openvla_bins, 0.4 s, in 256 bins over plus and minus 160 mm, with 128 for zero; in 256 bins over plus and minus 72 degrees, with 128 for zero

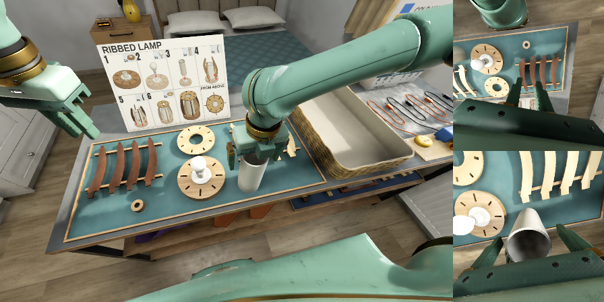R 71 25 449, 0 57 82, 97 -19 13, 110. L -277 -38 329, 0 56 83, -99 -10 6, 26. Base. Camera 522, 0 -58 -82

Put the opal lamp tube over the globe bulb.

128 131 132 128 128 128 255 128 128 128 128 128 128 61 128 128 128
